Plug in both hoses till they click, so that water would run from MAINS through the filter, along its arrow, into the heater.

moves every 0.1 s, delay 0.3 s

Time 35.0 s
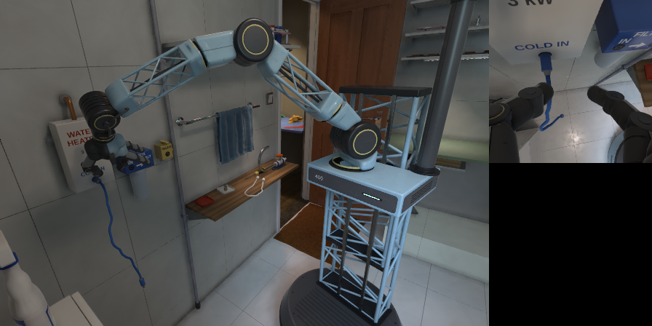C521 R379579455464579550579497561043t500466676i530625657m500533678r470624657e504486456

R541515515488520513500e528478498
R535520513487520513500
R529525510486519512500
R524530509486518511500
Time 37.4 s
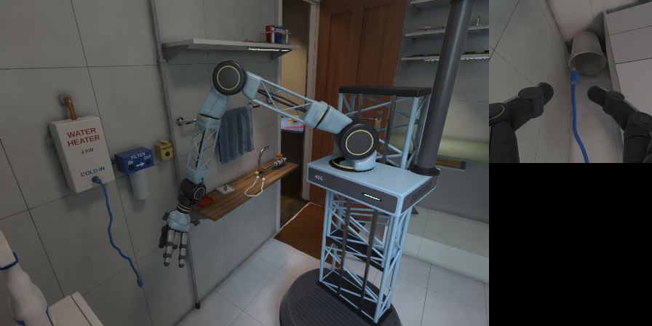C521 R407675463452583471551500414043t500466676i530625657m500533678r470624657e486512488

hold
hold
hold
hold
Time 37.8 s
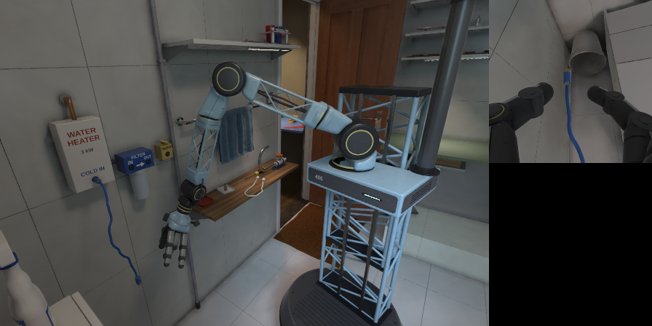C521 R407675464452583471551500414043t500466676i530625657m500533678r470624657e486512488

hold
hold
hold
hold
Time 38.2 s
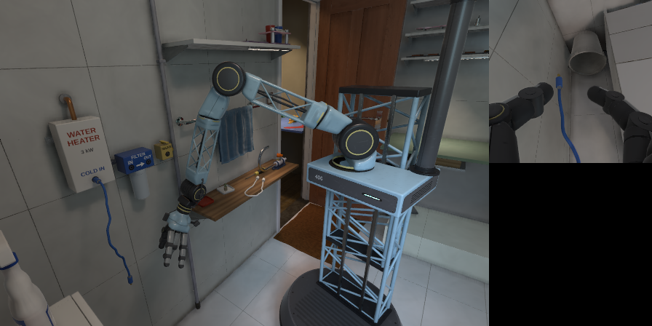C521 R407675464452583471552500414043t500466676i530625657m500533678r470624657e486512488

hold
hold
hold
hold
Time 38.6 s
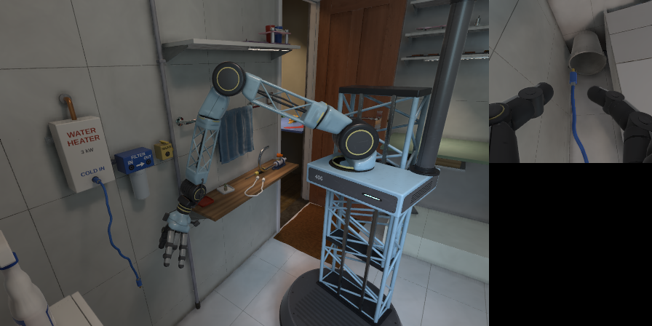C521 R407675464452583471552500414043t500466676i530625657m500533678r470624657e486512488

hold
hold
hold
hold
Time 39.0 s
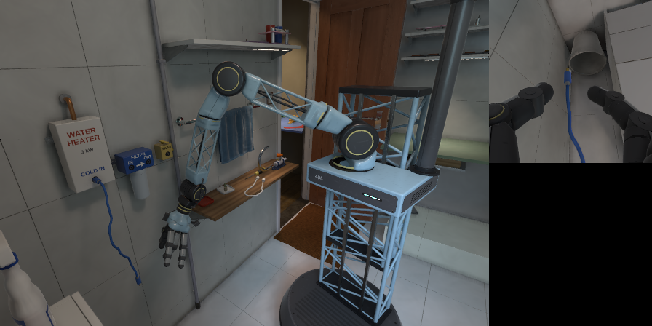C521 R407675464452583471552500414043t500466676i530625657m500533678r470624657e486512488

hold
hold
hold
hold
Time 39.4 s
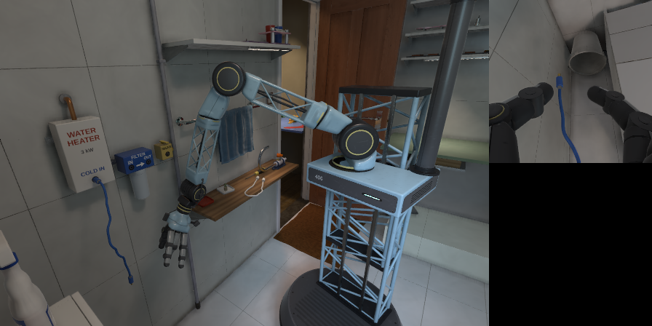C521 R407675464452583471552500414043t500466676i530625657m500533678r470624657e486512488

hold
hold
hold
hold
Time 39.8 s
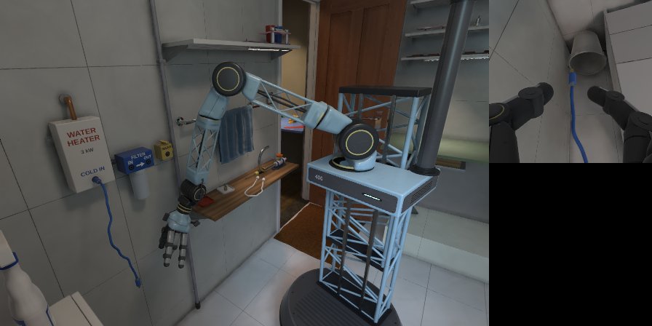C521 R407675464452583471552500414043t500466676i530625657m500533678r470624657e486512488

hold
hold
hold
hold
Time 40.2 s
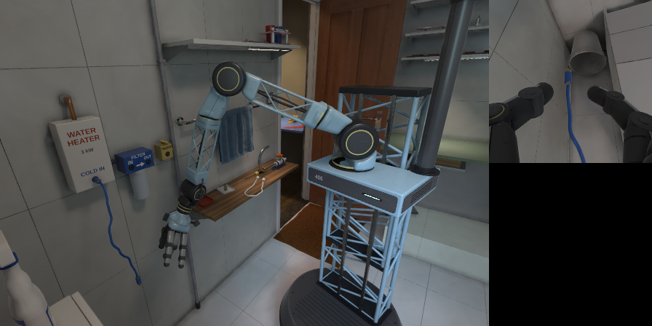C521 R407675464452583471552500414043t500466676i530625657m500533678r470624657e486512488

hold
hold
hold
hold
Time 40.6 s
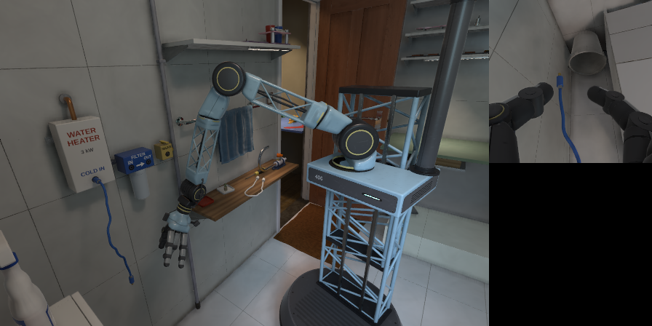C521 R407675464452583471552500414043t500466676i530625657m500533678r470624657e486512488

hold
hold
hold
hold
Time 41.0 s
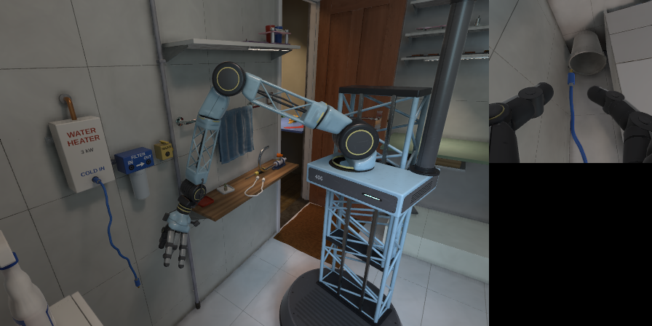C521 R407675464452583471552500414043t500466676i530625657m500533678r470624657e486512488

hold
hold
hold
hold
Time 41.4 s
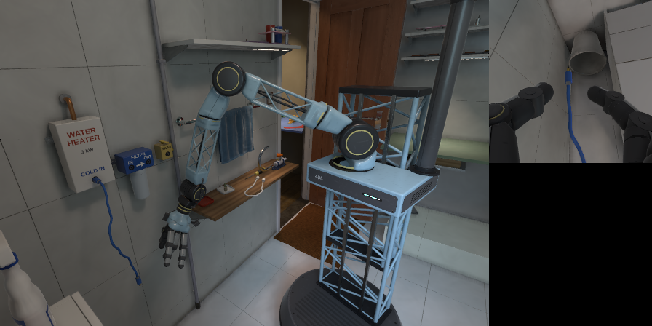C521 R407675464452583471552500414043t500466676i530625657m500533678r470624657e486512488

hold
hold
hold
hold
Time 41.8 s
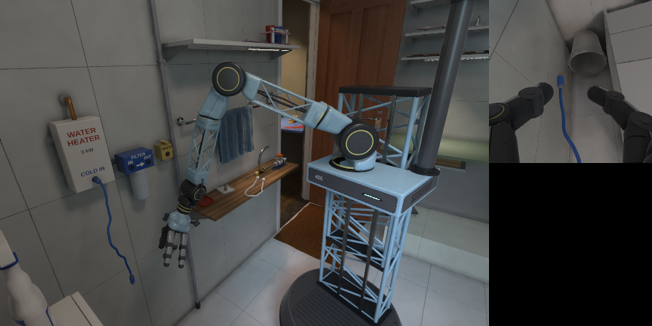C521 R407675464452583471552500414043t500466676i530625657m500533678r470624657e486512488

hold
hold
hold
hold
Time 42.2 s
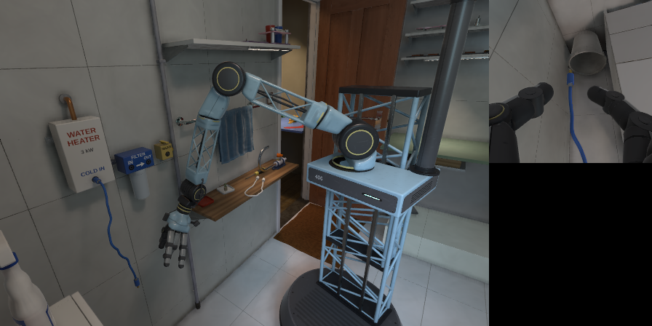C521 R407675464452583471552500414043t500466676i530625657m500533678r470624657e486512488

hold
hold
hold
hold
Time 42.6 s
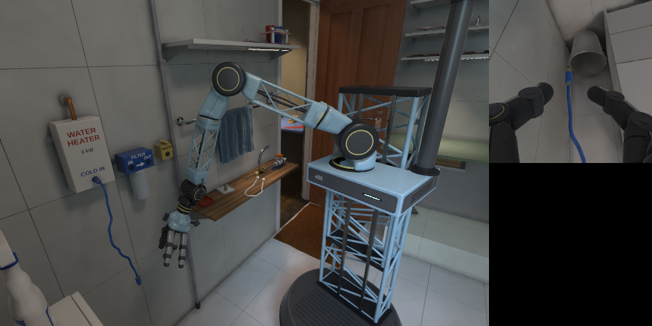C521 R407675464452583471552500414043t500466676i530625657m500533678r470624657e486512488

hold
hold
hold
hold
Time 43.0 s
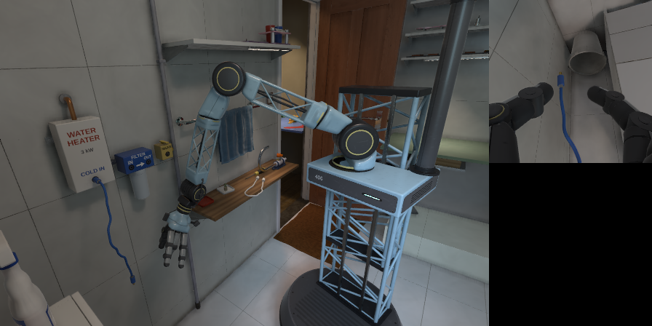C521 R407675464452583471552500414043t500466676i530625657m500533678r470624657e486512488

hold
hold
hold
hold
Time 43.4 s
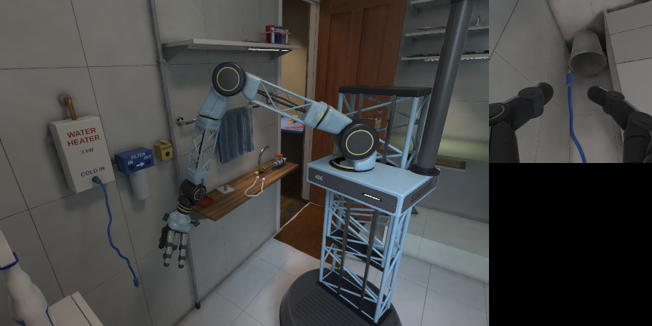C521 R407675464452583471552500414043t500466676i530625657m500533678r470624657e486512488

hold
hold
hold
hold
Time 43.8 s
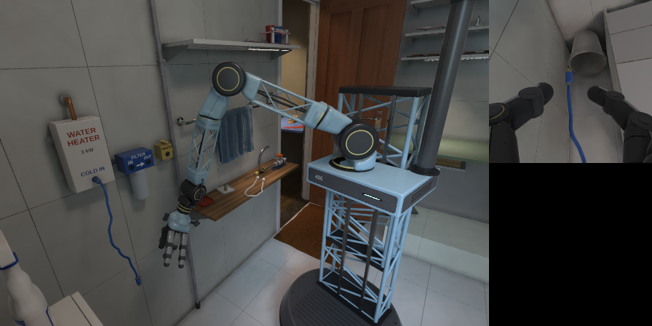C521 R407675464452583471552500414043t500466676i530625657m500533678r470624657e486512488

hold
hold
hold
hold
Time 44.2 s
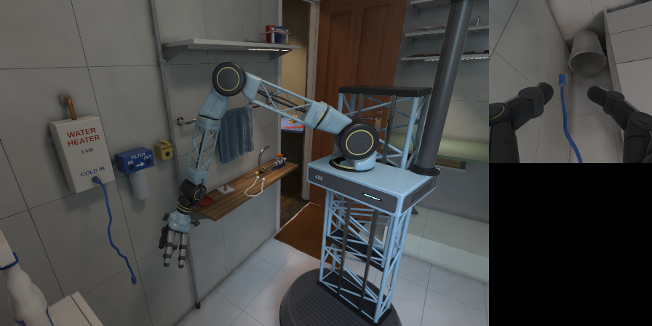C521 R407675464452583471552500414043t500466676i530625657m500533678r470624657e486512488

hold
hold
hold
hold
